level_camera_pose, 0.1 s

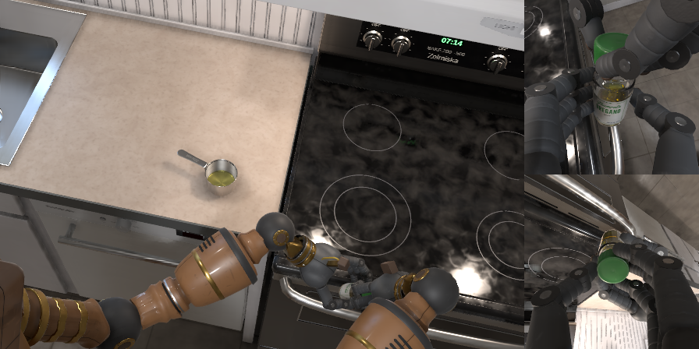R 291 1136 454, -23 91 34, -89 -5 -45, 32, tips 0 -24 144, 23 11 146, 0 26 145, -23 10 146. L 271 1190 476, 76 59 -27, -47 20 -86, 35, tips 0 27 144, 23 -24 146, 0 -26 146, -23 -26 146. Camera 1306, 6 84 54, 100 -7 0
R573784363477591534411495455032t500500500i500500500m500500500r500500500 L568797369576559473453520414035t500500500i500500500m500500500r500500500

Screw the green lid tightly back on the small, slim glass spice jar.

R572785364477591534405488470017t500527489i500486494m500480494r500490496 L568797369576559473454519414020t500471488i500515496m500517494r500519493
